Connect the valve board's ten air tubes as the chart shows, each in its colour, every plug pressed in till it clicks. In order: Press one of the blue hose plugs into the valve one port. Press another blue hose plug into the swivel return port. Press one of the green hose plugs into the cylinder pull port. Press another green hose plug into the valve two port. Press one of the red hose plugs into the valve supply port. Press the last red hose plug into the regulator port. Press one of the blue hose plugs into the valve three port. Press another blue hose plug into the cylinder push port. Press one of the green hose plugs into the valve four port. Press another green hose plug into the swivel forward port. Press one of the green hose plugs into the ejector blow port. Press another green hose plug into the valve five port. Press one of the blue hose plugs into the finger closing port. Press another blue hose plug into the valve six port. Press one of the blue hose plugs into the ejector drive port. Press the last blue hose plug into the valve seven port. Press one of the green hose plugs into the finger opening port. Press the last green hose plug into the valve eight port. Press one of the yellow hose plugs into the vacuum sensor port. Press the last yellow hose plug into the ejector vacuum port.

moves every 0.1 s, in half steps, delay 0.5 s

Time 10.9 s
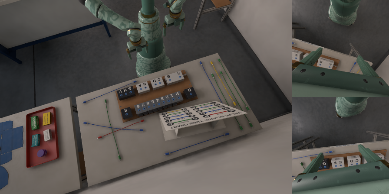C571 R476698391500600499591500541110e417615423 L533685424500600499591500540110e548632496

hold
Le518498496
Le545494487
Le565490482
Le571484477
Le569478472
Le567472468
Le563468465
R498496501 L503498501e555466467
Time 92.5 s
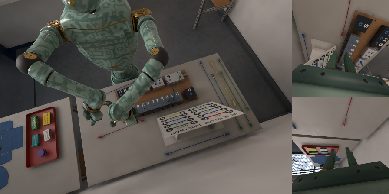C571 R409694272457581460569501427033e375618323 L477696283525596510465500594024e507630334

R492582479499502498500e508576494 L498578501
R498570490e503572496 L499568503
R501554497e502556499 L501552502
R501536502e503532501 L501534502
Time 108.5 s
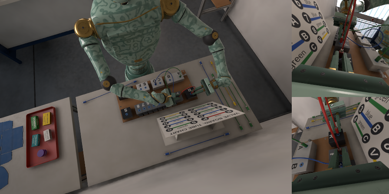C571 R545727324577559524530500405012e434682332 L566728331408527472471500596012e589677403

R500522500
R502518499 L500516500
R502514499 L500512500
hold
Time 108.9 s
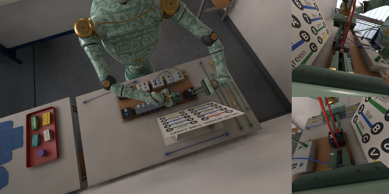C571 R545727324578558524529500404012e434683332 L566728331407524471471501596012e588678401

hold
hold
hold
R500506500
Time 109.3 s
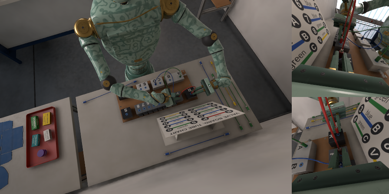C571 R545727324577559524530500404012e434682332 L566728331407525471471501596012e589678402

R500498500
R497498499 L500510500
R496500497
R497506499
R497514499
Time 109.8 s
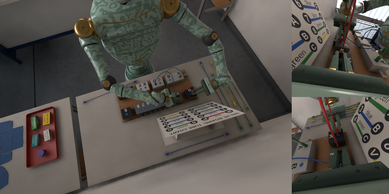C571 R545727324577559524530500404012e434682332 L566728331407525471471500596012e589678402

R497518499
R497520499
R497522499
hold
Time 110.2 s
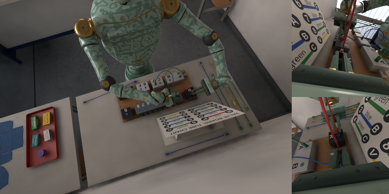C571 R544726324577559524530500404012e433682331 L566728331407525472471500596012e589678402

hold
hold
hold
R496512497500500504500
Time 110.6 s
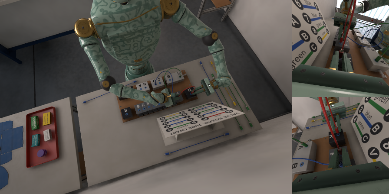C571 R544726324578558524530500404012e433683332 L566728331408525472471501596012e589678402

R496504497
R497502499498500505500
R500500500
R503502501
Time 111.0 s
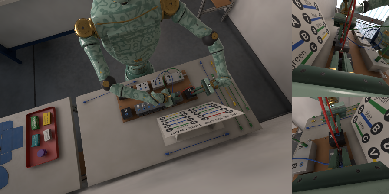C571 R544727324578558524529500404012e433683332 L566728331408525471471500596012e589678402

R505504502
R504510500
R503516501
R500520500
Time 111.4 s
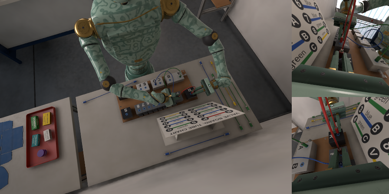C571 R544726324577560524529500404012e434681331 L566728331407525472471500596012e589678402

R502522499
hold
R503520501
hold
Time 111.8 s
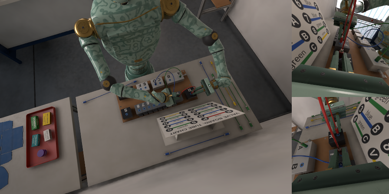C571 R545726324576560524530500405012e435681331 L566728331408525472471500596012e589678402

hold
R503516501
R503510501
R503502501
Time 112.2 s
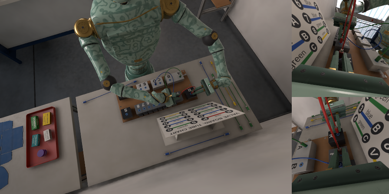C571 R545727324577560524530500404012e435682332 L566728331408526471471501596012e589678402

R504492498
R502484495
R501480488
R500482476
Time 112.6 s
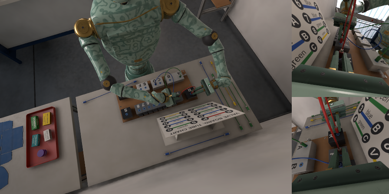C571 R545727324576560523529500404012e435682331 L566728331408525471471500596012e589678402

R501488464
R499492456
R498496454
R500496458
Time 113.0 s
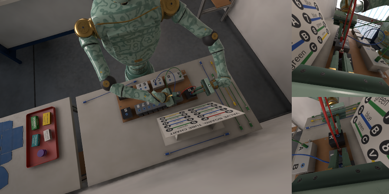C571 R545724323576560523530500404012e434680330 L566728331407525472471500596012e589678402

R501496464
R500498476
R499500485
R500500491
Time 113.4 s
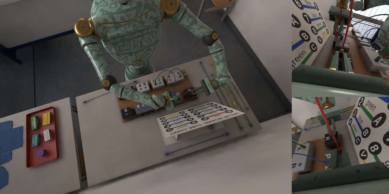C571 R545722315576560524530500405012e437677330 L566728331407525472471500596012e589678402

hold
hold
hold
hold
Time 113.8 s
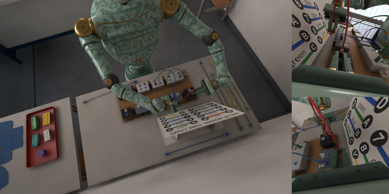C571 R544721309576561523530500404012e440676331 L566728331407525472471500596012e589678402

hold
R501502497
hold
R502502499
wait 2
R502500508
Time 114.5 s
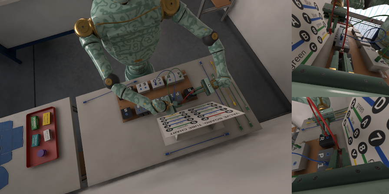C571 R545721309576561523529500404012e441676331 L566728331407525472471500596012e589678402

R501502520502500499500
R500504538
R502504550
R501506553501500497500
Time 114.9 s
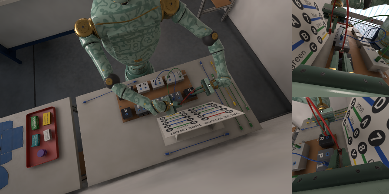C571 R545722309576561523530500404012e441676331 L566728331407525472471500596012e589678402

R501508548
R501510535
R501512520
R501516511
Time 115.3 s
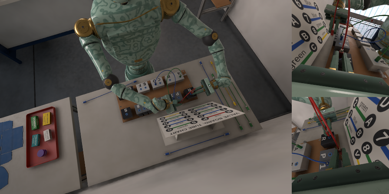C571 R545722314576560524529500404012e437678330 L566728331407525472471500596012e589678402

R500520504
R501520502
R500520500
R500520500
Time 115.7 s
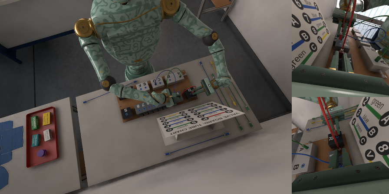C571 R545724323577559524529500404012e434681331 L566728331407525472471500596012e589678402

R502522499
R503520501
hold
hold
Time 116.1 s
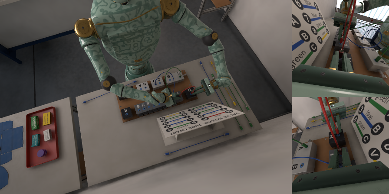C571 R545727325577559524529500404012e434682332 L566728331408525472471500596012e589678402

hold
R503510501
R503502501
R500496500
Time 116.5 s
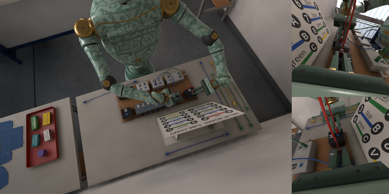C571 R545727324578558524529500404012e434682332 L566728331408526471471501596012e589678402

R497496499
R497504499
R497512499
R497518499
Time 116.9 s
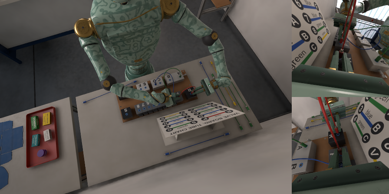C571 R545727324577559524529500404012e434682332 L566728331408525472471500596012e589678402

R497520499
R497520499
hold
hold
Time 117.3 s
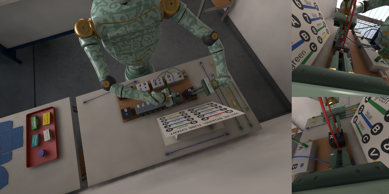C571 R545727324578558524529500404012e434682331 L566728331407525472471500596012e589678402

hold
R497508499
R497500499
R499496498
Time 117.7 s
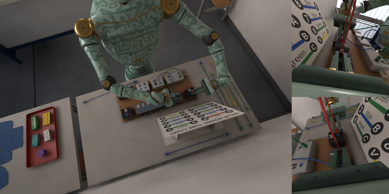C571 R545727324578558524529500404012e434683332 L566728331408525471471501596012e589678402

R502498499
R503506501501500502500
R503512501
R503518501
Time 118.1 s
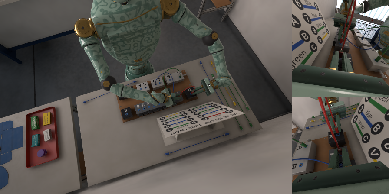C571 R545727324577559524529500404012e434682331 L566728331407525472471500596012e589678402

R502520499
R502520499
hold
hold
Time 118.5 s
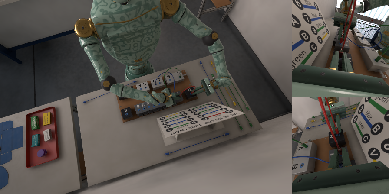C571 R545727324577559524529501404012e434682332 L566728331408525472471500596012e589678402

hold
R503508501
R503500501498500501500
R502496499
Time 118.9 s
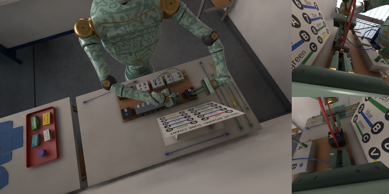C571 R545727324577559524529501404012e435682332 L566728331408526471471501596012e589678402

R502494495
R502504495
R502510495
R499514498
R498520496
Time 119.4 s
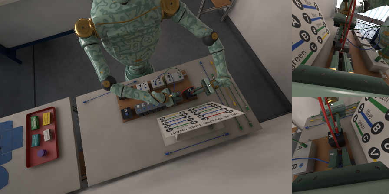C571 R545727324577560524529500404012e434681331 L566728331407525472471500596012e589678402

hold
hold
hold
R499510494
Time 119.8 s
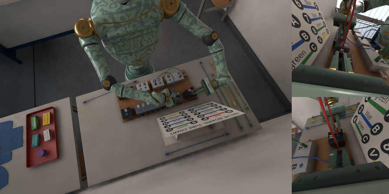C571 R545727324577558524530500405012e435682332 L566728331408525471471501596012e589678402

R500502496
R501498497
R502500499497502499500
R502506499
R500512500
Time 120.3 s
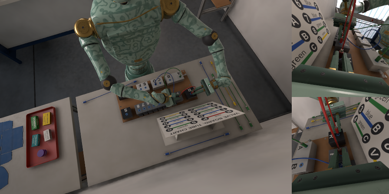C571 R545727324577558524530501405012e435682332 L566728331408525471471501596012e589678402

R500518500
R502522499
hold
R502520499
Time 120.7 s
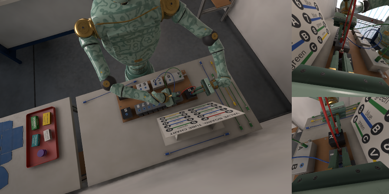C571 R545726324577559523529500404012e434682331 L566728331408525472471500596012e589678402

hold
hold
hold
R502510499
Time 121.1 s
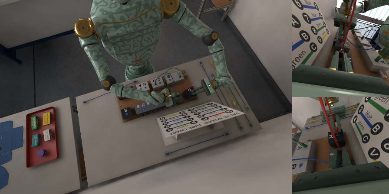C571 R545727324578558523529499404012e434682332 L566728331408526471471501596012e589678402

R500502500501498502500
R500498500
R499496503
R497504504
R497512504
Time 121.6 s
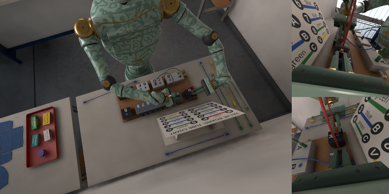C571 R545727324578559523529499404012e434682332 L566728331408525471471501596012e589678402

R497518504
R497522504502500504500
hold
hold
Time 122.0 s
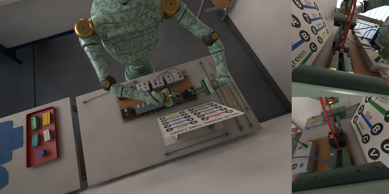C571 R545726324578559523529499404012e434682331 L566728331407525472471500596012e589678402

hold
R497512504502498504500
R497506504
R499500503503498505500
